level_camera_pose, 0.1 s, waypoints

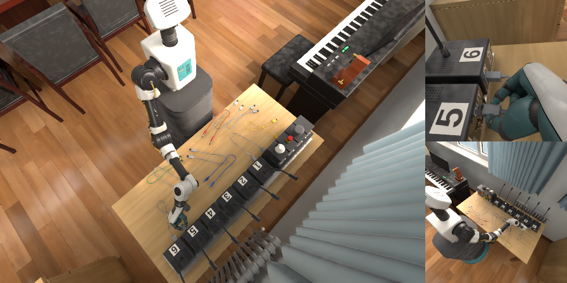R -154 1146 -50, 40 72 -57, -84 4 -53, 4, tips 13 34 124, 15 60 126, 7 45 62, -11 43 56, -22 42 51. Base. Camera 1199, 0 94 35, 100 0 0
R461786237540572443416504447004t500500500i500500500m500500500r500500500l500500500 B500500500

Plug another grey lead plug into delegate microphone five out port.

R463786236539572442413507451000t508525489i505474488l501499501
